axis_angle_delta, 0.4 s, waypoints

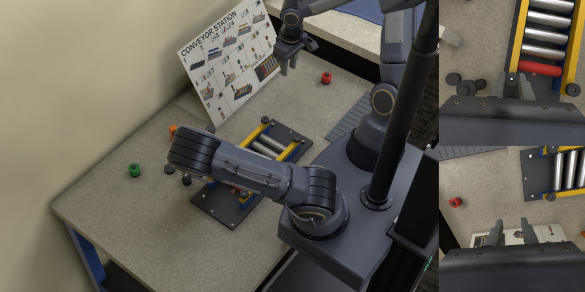R 430 -222 217, 0 0 -100, 5 100 0, 34. L 418 172 91, 5 -43 -90, -99 -11 -1, 24. Base. Camera -293 905 1447, 43 -47 -77, -76 -65 -3

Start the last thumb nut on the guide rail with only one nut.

right position: 0.0 0.0 0.0; rotation: -0.33 -0.94 -0.02 0.1
left position: 0.0 0.0 -0.2; rotation: 0.53 0.81 0.24 0.1; gripper: 3.4
base: 0.0 0.0 0.0
